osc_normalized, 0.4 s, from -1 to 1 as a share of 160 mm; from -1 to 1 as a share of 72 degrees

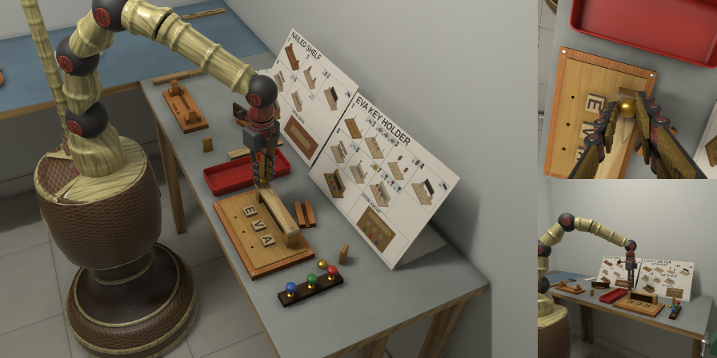R 432 -427 117, 0 1 -100, 95 30 0, 24. Base. Camera 14 -1397 1073, 30 67 -68, 91 -42 0

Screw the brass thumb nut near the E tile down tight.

[0.002, -0.001, -0.001, -0.005, 0.005, -0.681, 1.00, 0.000, 0.000, 0.000]
